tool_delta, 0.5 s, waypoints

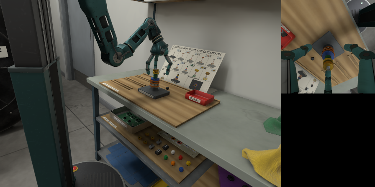R 108 235 908, 0 100 0, -90 0 44, 100, tips 0 -58 152, 50 29 153, -51 30 152. Base. Camera 398, 2 38 92, 100 -6 0

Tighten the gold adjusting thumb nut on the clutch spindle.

R491505500500500495501t500499500i500501500m500500500 B500500500
